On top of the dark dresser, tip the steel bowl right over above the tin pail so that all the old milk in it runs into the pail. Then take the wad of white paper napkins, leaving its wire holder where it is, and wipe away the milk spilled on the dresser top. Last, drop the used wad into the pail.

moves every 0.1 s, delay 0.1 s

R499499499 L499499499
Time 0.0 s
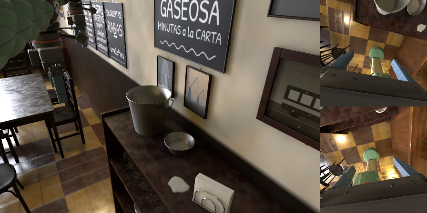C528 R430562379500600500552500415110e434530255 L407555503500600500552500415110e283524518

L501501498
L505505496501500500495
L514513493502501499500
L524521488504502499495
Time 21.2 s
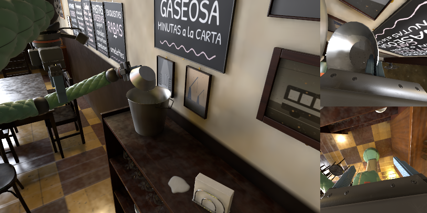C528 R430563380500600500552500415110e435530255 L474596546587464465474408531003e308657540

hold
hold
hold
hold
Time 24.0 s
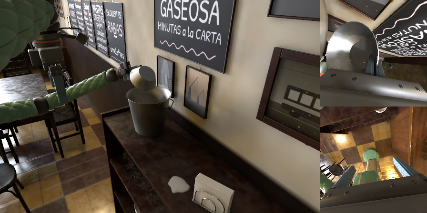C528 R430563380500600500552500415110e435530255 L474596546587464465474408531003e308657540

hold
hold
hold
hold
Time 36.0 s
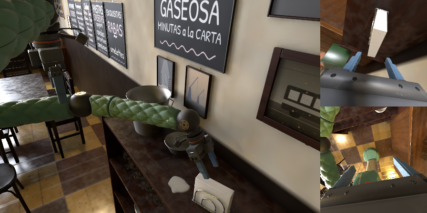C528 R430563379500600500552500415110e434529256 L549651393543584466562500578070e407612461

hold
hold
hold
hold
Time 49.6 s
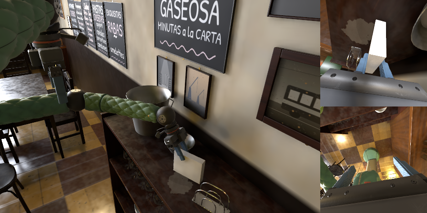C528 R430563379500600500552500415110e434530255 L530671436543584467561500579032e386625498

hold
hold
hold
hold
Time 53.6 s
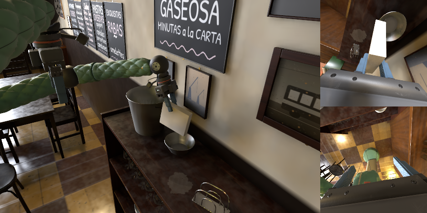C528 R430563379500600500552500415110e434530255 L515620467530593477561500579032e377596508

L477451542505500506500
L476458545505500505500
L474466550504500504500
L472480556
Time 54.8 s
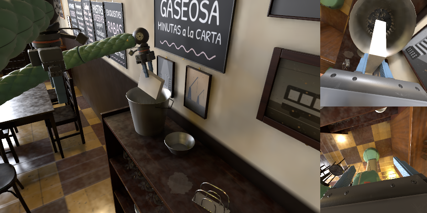C528 R430563379500600500552500415110e434530255 L485607530520597484561500579032e352586526

L492554512
L496558506
L497557502
L498558499
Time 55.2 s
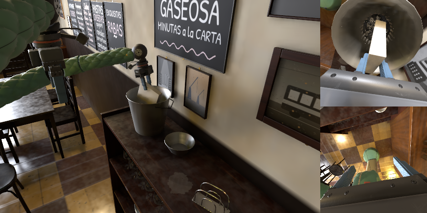C528 R430563380500600500552500415110e434530255 L483630536520597484561500579032e346597532

L498555499
L498549499
L498541499
L498528499
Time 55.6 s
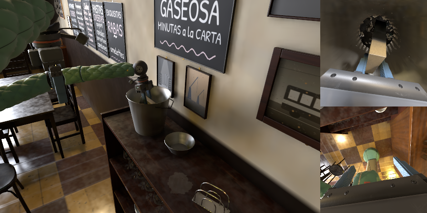C528 R430563379500600500552500415110e434530255 L483653535520597484561500579032e344609534

L499515500
L499505499
L499500499
hold
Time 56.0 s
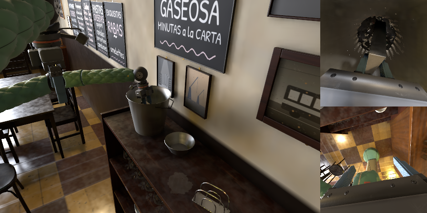C528 R430563379500600500552500415110e434530255 L483659536520597484561500579032e344613534

hold
hold
hold
L499498499
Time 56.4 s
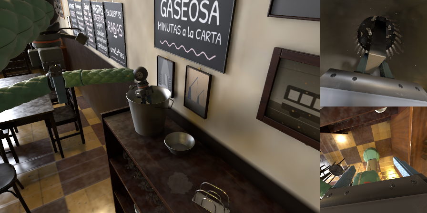C528 R430563379500600500552500415110e434530255 L483659535520597484561500579032e344613534

L499498498
hold
L499498499
hold
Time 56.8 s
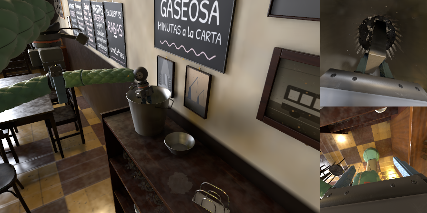C528 R430563379500600500552500415110e434530255 L483659535520597484561500579032e344613534

hold
hold
hold
hold
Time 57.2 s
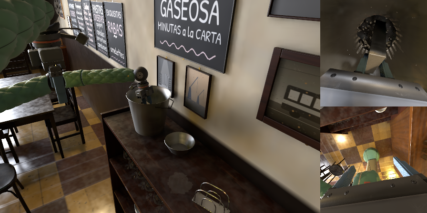C528 R430563379500600500552500415110e434530255 L483659535520597484561500579032e344613534

hold
hold
L498498500500500500539
hold
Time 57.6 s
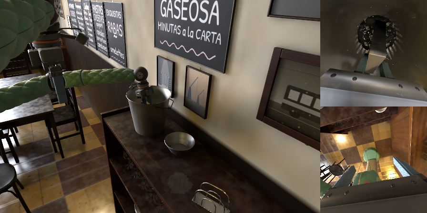C528 R430563379500600500552500415110e434530255 L483659535520597484561500579032e344613534

hold
hold
hold
L499499499
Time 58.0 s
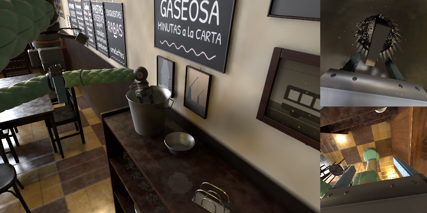C528 R430563379500600500552500415110e434530255 L483659535520597484561500579071e344613534

L499496499500500500503
L499491499
L498480500500500500509
L498468500e511485493
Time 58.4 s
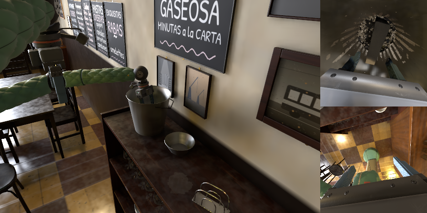C528 R430563379500600500552500415110e434530255 L483657535520597484561500579082e345612534

L498455499500500499513
L498445499
L496443498500500500510
L494443496
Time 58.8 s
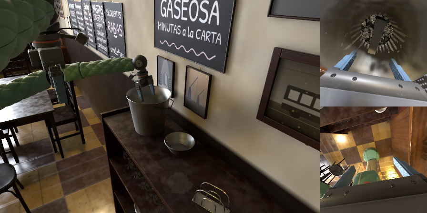C528 R430563379500600500552500415110e434530255 L483639535521597484561500579104e345604534

L487451492500500500504
L477461486
L467471481
L457479475
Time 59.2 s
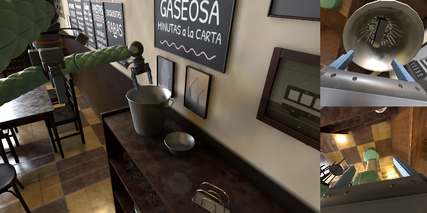C528 R430563379500600500552500415110e434530255 L477621531521597485561500579110e342596534

L454485474
L457487475
L466490479e481499507
L479494486
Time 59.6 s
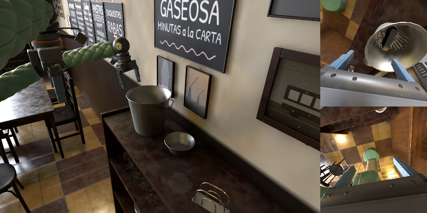C528 R430562379500600500552500415110e434530255 L459614521521597485561499579110e327594541

L489497492
hold
hold
hold
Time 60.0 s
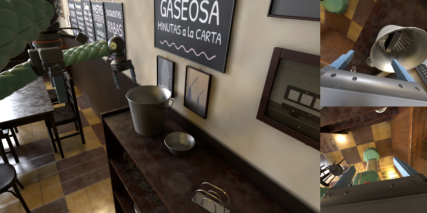C528 R430563380500600500552500415110e435530255 L455614518521597484561500579110e322593542

hold
L497498499
hold
L498498499
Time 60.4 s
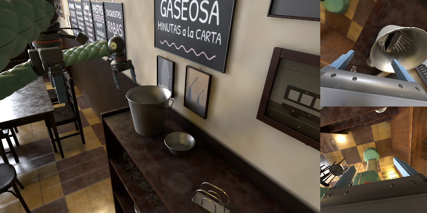C528 R430563380500600500552500415110e435530255 L455614518521597484561500579110e322593543

L498498498
hold
L499499499
hold
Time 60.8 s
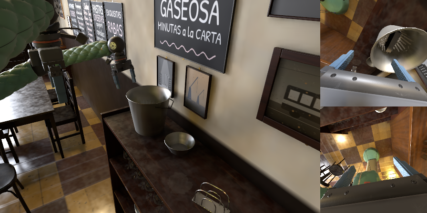C528 R430563380500600500552500415110e435530255 L455614518521597484561500579110e322593543

hold
hold
hold
hold
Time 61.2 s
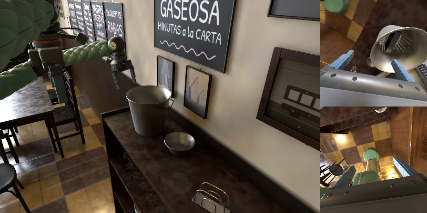C528 R430563379500600500552500415110e435530255 L455614518520597484561500579110e322593543

hold
hold
hold
hold
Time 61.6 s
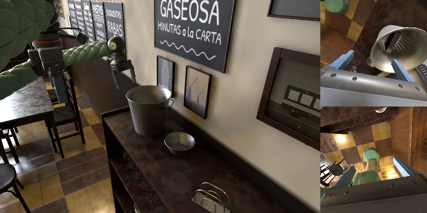C528 R430563379500600500552500415110e435530255 L455614518521597484561500579110e322593543

hold
hold
hold
hold
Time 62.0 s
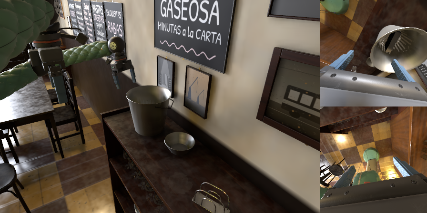C528 R430563379500600500552500415110e435530255 L455614518520597484561500579110e322593543

hold
hold
hold
hold
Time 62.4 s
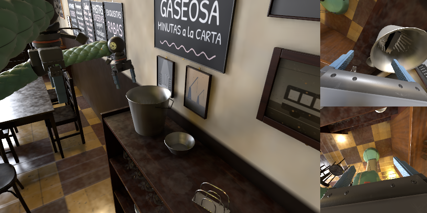C528 R430563379500600500552500415110e435530255 L455614518521597484561500579110e322593543

done
